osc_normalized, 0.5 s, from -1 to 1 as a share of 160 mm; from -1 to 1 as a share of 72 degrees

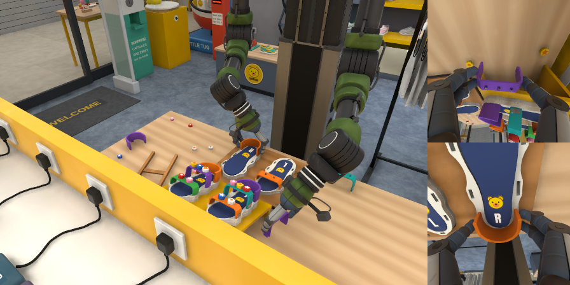R 327 -8 49, -19 2 -98, -2 -100 -2, 69, tips 0 -45 143, 12 42 146, -12 41 146. L 588 231 78, 2 -34 -94, 98 -19 9, 71, tips 0 45 146, 12 -43 147, -12 -43 147. Base. Camera 1102 439 691, -64 -51 -57, -60 80 -3

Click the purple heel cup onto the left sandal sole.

[0.053, -0.039, 0.242, 0.014, -0.001, -0.072, -0.44, 0.000, -0.064, 0.014, 0.000, 0.059, 0.006, 0.000, 0.073, 0.006, -0.379, -0.072, 0.366, 0.051, -0.339, -0.531, 0.10, 0.000, 0.000, 0.000, 0.000, 0.000, 0.000, 0.000, 0.000, 0.000, 0.000, 0.000, 0.000]
